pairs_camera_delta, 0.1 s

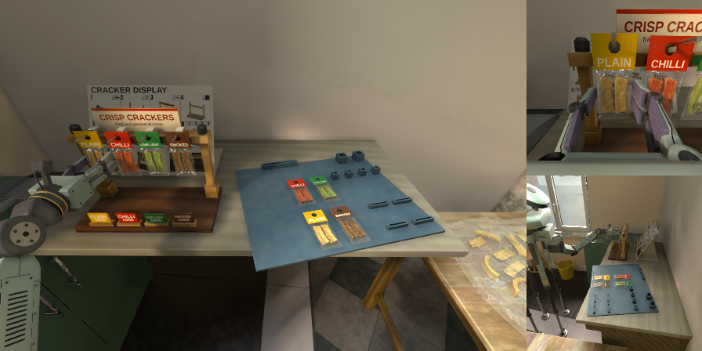R -437 -35 590, 0 -59 81, 100 0 0, 57. Base. Head -20 36. Camera 492, 0 -81 -59

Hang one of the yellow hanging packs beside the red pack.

position x=+0 y=+0 z=+0 grip=+5 | base forward=+0 left=+0 turn_left=+0.0 | head pan=-0.1 tilt=+0.0
